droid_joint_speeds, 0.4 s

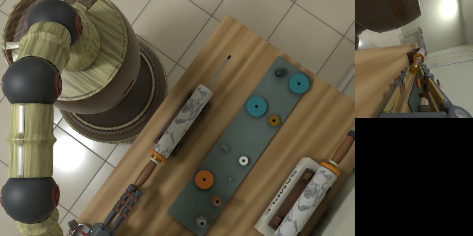R joints 55 49 31 69 36 103 -58, 408 -264 66, 3 98 -21, 25 20 95, 27. Torso joints 239. Base. Camera 467 -99 1352, -6 7 -100, 83 56 -1

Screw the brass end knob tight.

[0.00, 0.06, -0.14, 0.10, -0.01, -0.03, 2.03, 0.83, 0.000, 0.000, 0.000, 0.000]
